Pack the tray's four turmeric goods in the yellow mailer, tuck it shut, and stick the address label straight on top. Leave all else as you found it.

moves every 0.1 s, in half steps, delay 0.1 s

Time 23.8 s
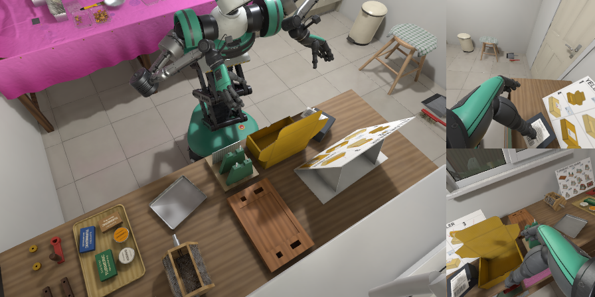C557 R524696440575565493484508402096t515488623i521606624m504606625r487607622l472604602e421711468 L614694486539568437423486438096t515512623i521394624m504394625r487393622l472396602e619643568

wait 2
Li501500500r500511501l500502501
Li502500500m501500500r500542494l502524507
Lm502500500r502564467l506554496
Li502500500r503552448l507562468
Lr502525456l504539454
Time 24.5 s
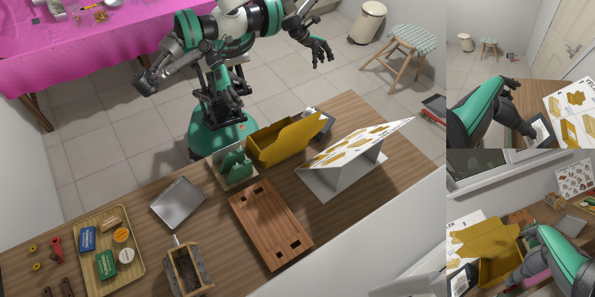C557 R524696440575565493484508402096t515488623i521606624m504606625r487607622l472604602e421711468 L614694486539568437423486438096t515512623i523395624m505394625r488436614l474422609e619643568

Ll501512464
Lr500500495l500500484
Lr500499495l501499494
hold
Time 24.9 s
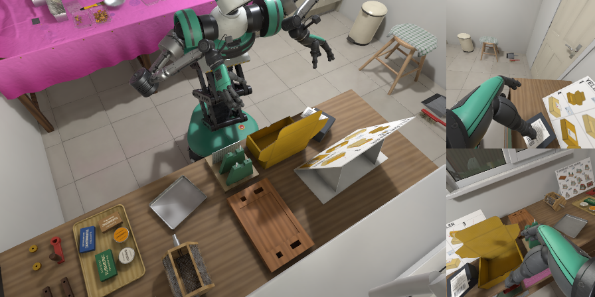C557 R524696440575565493484508402096t515488623i521606624m504606625r487607622l472604602e421711468 L614694486539568437423486438096t515512623i524395624m506394625r490461571l478461563e619643568

Ri501500500r500489501l500498501
Ri502500500m501500500r500458494l502476507
Rm502500500r502436467l506446496
Rm502500500r503448447l507438468
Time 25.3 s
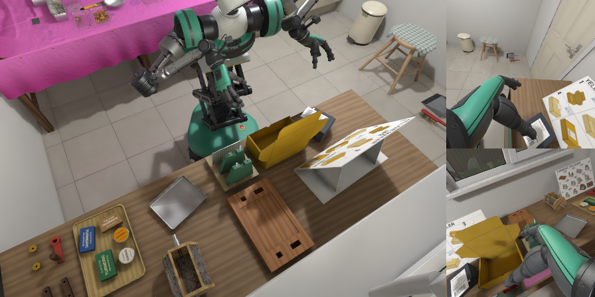C557 R524696440575565493484508402096t515488623i522605624m504606625r487591622l472598605e421711468 L614694486539568437423486438096t515512623i524395624m506394625r490460567l479461560e619643568

Ri501500500r502475456l504461454
Rl502488462
Rl500500484
Rr500501495l501500495
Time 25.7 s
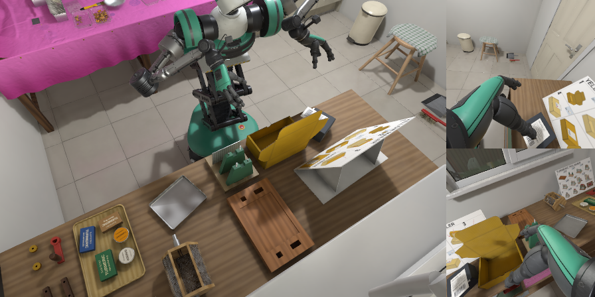C557 R524696440575565493484508402096t515488623i524605624m506606625r490539571l478538565e421711468 L614694486539568437423486438096t515512623i524395624m506394625r490460567l479461560e619643568

R501492502e496490501 L501494502e491486505
R499478502e491470507 L499480502e477458513
R497462503l500501499e487448512 L497462503e463430516
R497450505498500499500e489440513 L497450505498500501500e459420517
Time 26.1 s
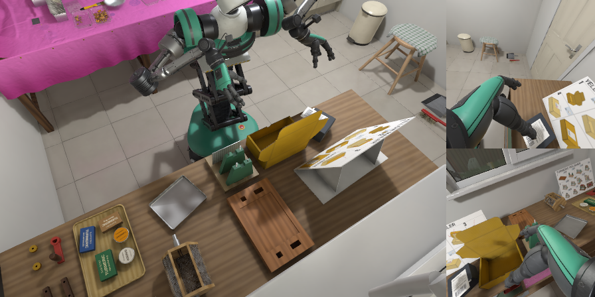C557 R524694440575566493484508402096t515488623i524605624m506606625r490540567l479538560e420708468 L614692486539568437423486438096t515512623i524395624m506394625r490460567l479461560e617640569

R499442504e494438510 L499442504e462422519
R500452500e494444510 L501452502500500500500e470432510
R501460498e494450510 L502458499e474438505
R501462498e496452509 L501462498e478442502
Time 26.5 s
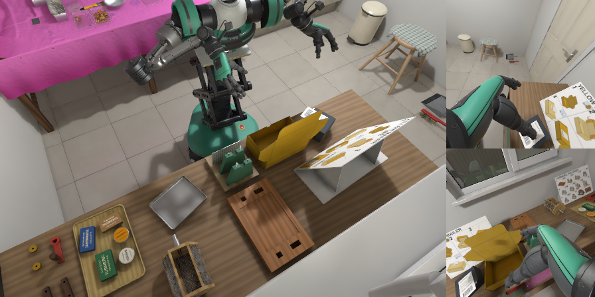C557 R524682441576565492484507401096t515488623i524605624m506606625r490540566l479539560e419695471 L613680487539567437423486438096t515512623i524395624m506394625r490460567l479461560e609623573

R499462498e496454509 L499462498e478442502
R500464500e496454509 L500464500e479444500
R500466500e494454510 L500466500e479444500
R499474498502500501500e493458512 L501474498e479446493
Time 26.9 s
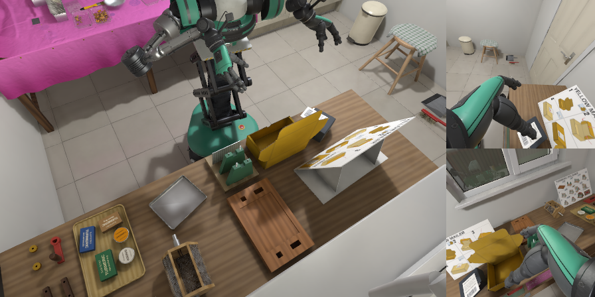C557 R524674440576565493484507401096t515488623i524605624m506606625r490540566l479539560e418685473 L614672487539567437423486438096t515512623i524395624m506394625r490460567l479461560e604611574

R501490498e494474508 L501488498502500501500e488466493
R501500498
hold
hold
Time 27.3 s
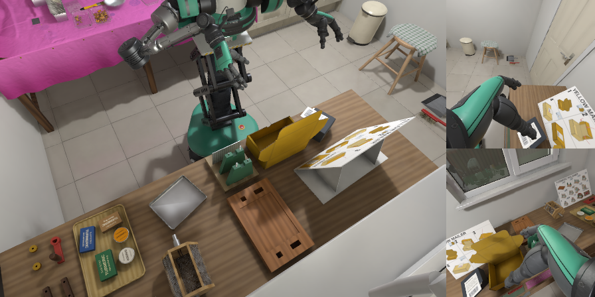C557 R524671440575566493484508402096t515488623i524605624m506606625r490540566l479539560e417679475 L614669487539568438423486438096t515512623i524395624m506394625r490460567l479461560e602603572

hold
hold
R501498504499500498500
R508498506503498495500
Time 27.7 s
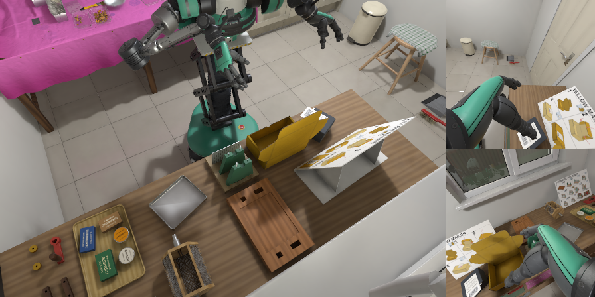C557 R524671440575566493484508402096t515488623i524605624m506606625r490540566l479539560e417679474 L614669486539568438423486438096t515512623i524395624m506394625r490460567l479461560e602603573

R519500509506494490500 L500500500
R530500517508490485500
R538498525511486480500
R546494533515484473500e506514500
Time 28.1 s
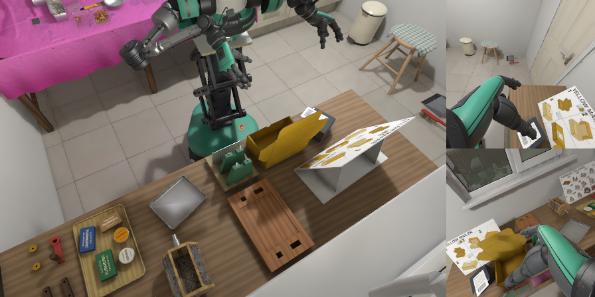C557 R528671442580560499489513401096t515488623i524605624m506606625r490540566l479539560e418681474 L614669486538568438423486438096t515512623i524395624m506394625r490460567l479461560e602603573

R552490539521482465500e506518500
R555486547526478460500e511524503
R556480551530476457500e511530503
R554466554534476451500e511532503
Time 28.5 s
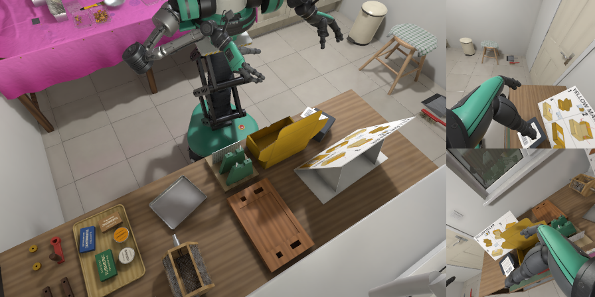C557 R539669452591538518507528404096t515488623i524605624m506606625r490540566l479539560e420685474 L614669486539568438423486438096t515512623i524395624m506394625r490460567l479461560e602604573

R546458556541476445500e514538506
R538446554548476439500e515542510
R525438545553476436500e514542513
R511430532559478434500e514544515
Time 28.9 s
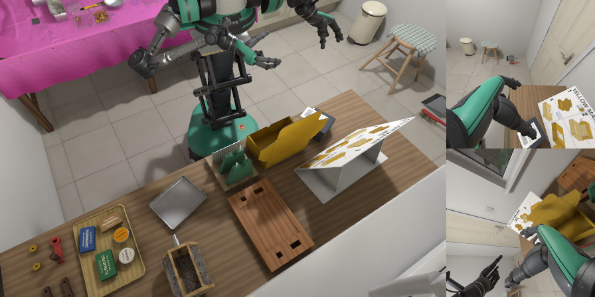C557 R550658464592492539538546420096t515488623i524605624m506606625r490540566l479539560e423693475 L614669486539568438423486438096t515512623i524395624m506394625r490460567l479461560e602603573

R495426518566478430500e517548518
R478424504575478425500e518550522
R462430483587476424500e521550525
R449440458597472421500e524550527
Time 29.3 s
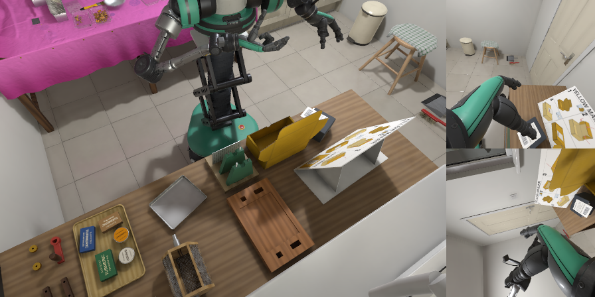C557 R549640468565432532574549453096t515488623i524605624m506606625r490540566l479539560e427703479 L614669486538568438423486438096t515512623i524395624m506394625r490460567l479461560e602604573

R439462430602474420500e526548528
R433496407607478421500e526550532
R430534391607484423500e527550536
R431572384608488425500e525548539
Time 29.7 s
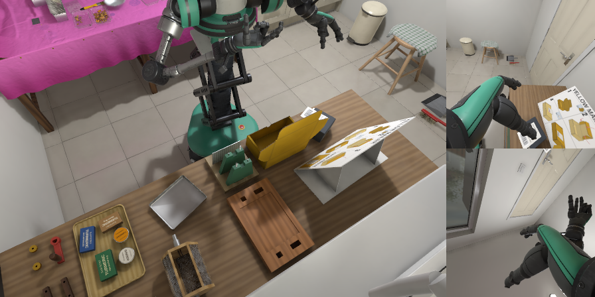C557 R534631452514405473599515496096t515488623i524605624m506606625r490540566l479539560e432713485 L614669486538568437423486438096t515512623i524395624m506394625r490460567l479461560e602603573

R437608391608494427500e526544541
R443640406607500431500e526542543
R454666430605506436500e525538545
R463682456602512443500e524536543
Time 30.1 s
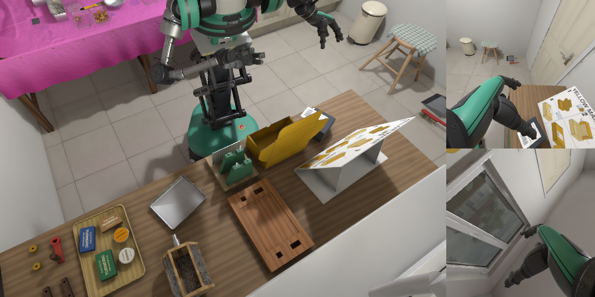C557 R519654427476457413593464493096t515488623i524605624m506606625r490540566l479539560e437722494 L614669486539568438423486438096t515512623i524395624m506394625r490460567l479461560e602603573

R471686485598516448500e524532543
R478684512592520456500e522528544
R479676537587522463500e520524544
R469664554582522475500e509522549
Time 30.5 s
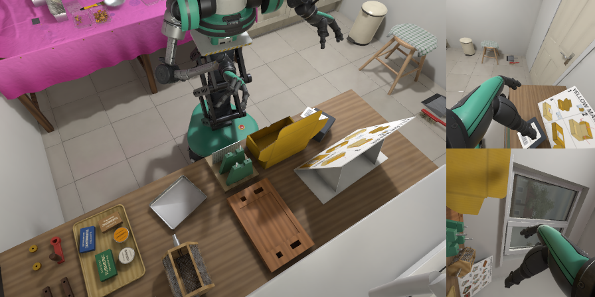C557 R512697422464535413573452451096t515488623i524605624m506606625r490540566l479539560e441729503 L614669486539568438423486438096t515512623i524395624m506394625r490460567l479461560e602603573

R451636555570518491500e496520553
R438600546552512502500e485512552
R438572538539506508500e482508547
R447554533529504509500e482504540
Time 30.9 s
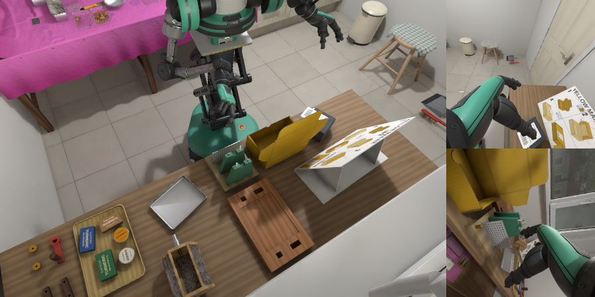C557 R502728434460575448561479423096t515488623i524605624m506606625r490540566l479539560e440733514 L614669486538568438423486438096t515512623i524395624m506394625r490460567l479461560e602604573

R458542528523502508500e486502533
R467530524518502505500
R478522517513502503500
R486512510507502502500
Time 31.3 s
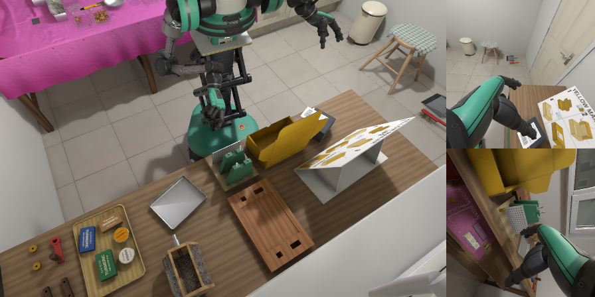C557 R492738441455581463560497420096t515488623i524605624m506606625r490540566l479539560e436733522 L614669486538568437423486438096t515512623i524395624m506394625r490460567l479461560e602603573

R495504504502500501500
R498500501
hold
hold
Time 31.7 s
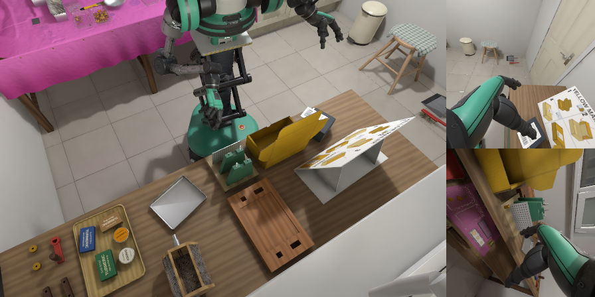C557 R490740443454582466560500420096t515488623i524605624m506606625r490540566l479539560e435733523 L614669486539568438423486438096t515512623i524395624m506394625r490460567l479461560e602603573

hold
L501502502499498504500
L504510507497496513500e508506512
L510518512496494522500e513510525
L509524516494492533500e520516534
L504528515491492542500e528522540
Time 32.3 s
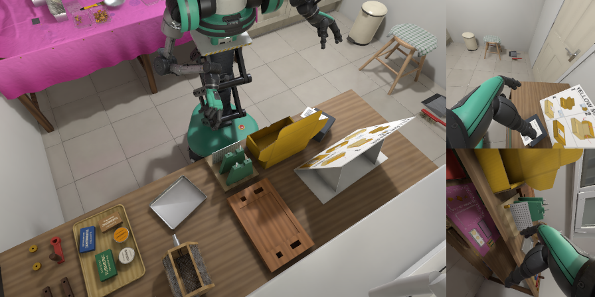C557 R490740442454582466560500420096t515488623i524605624m506606625r490540566l479539560e435733523 L615671488534570437426478436096t515512623i524395624m506394625r490460567l479461560e603605575

L499534513485490552500e532528547
L490536509482490561500e536538554
L478532502476490571500e539550558
L468522490468488579500e543560559
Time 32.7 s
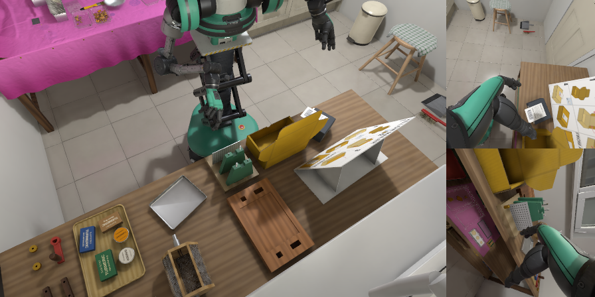C557 R490740443454582466560500420096t515488623i524605624m506606625r490540566l479539560e435733523 L613678490511572431445447436096t515512623i524395624m506394625r490460567l479461560e610611585

L461508478461488585500e545572556
L453490465455488591500e545584550
L452472455451486594500e545596542
L460454447448482597500e543606530
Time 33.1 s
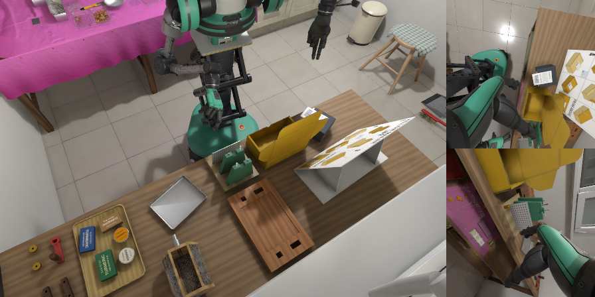C557 R490740443454582465560500420096t515488623i524605624m506606625r490540566l479539560e435733523 L604680485480545413497411455096t515512623i524395624m506394625r490460567l479461560e619626597

L471442440449478599500e541612514
L484436436452476598500e538616496
L496442433459474599500e533618478
L501456429469472598500
